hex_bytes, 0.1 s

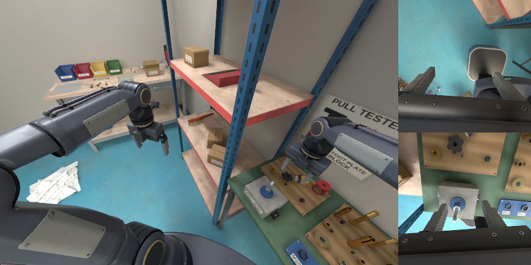R 363 469 291, 0 100 0, 59 0 -81, 64. L -180 399 358, 0 100 0, 95 0 -33, 110. Base. Camera 666, 0 66 75, 100 0 0

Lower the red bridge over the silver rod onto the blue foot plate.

8EC87A87D7FE7FA8256A9800800800800800800000800800800
